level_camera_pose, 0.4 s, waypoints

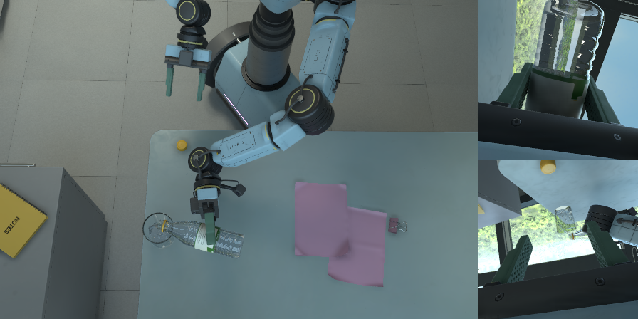R -110 1082 624, -13 61 -78, 99 0 -16, 70. L -30 1126 241, 10 1 -100, -2 -100 -1, 60. Camera 1244, 3 93 38, 100 -3 0
R473770406487561422599500484070 L493782310510501400498400499060

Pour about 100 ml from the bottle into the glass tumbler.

L493781310510500400497400500059
